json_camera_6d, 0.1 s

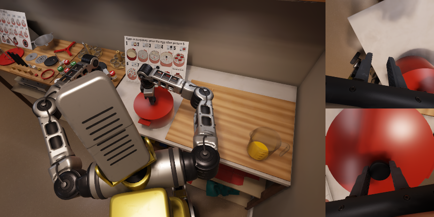R -57 -51 1066, 12 57 81, -2 82 -58, 38. L -310 -97 1054, 12 58 81, 84 -49 23, 30. Base. Camera 964, -12 -58 -81
{"right": {"position": [-0.057, -0.051, 1.066], "rotation": [0.993, -0.050, -0.109, -0.022, 0.817, -0.577], "gripper": 0.038}, "left": {"position": [-0.310, -0.097, 1.054], "rotation": [-0.525, -0.657, 0.541, 0.843, -0.487, 0.226], "gripper": 0.030}, "base": [0.000, 0.000, 0.000]}

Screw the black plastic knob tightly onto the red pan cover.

{"right": {"position": [-0.057, -0.051, 1.066], "rotation": [0.993, -0.053, -0.107, -0.019, 0.817, -0.577], "gripper": 0.028}, "left": {"position": [-0.310, -0.097, 1.054], "rotation": [-0.525, -0.657, 0.541, 0.843, -0.487, 0.226], "gripper": 0.030}, "base": [0.000, 0.000, 0.000]}
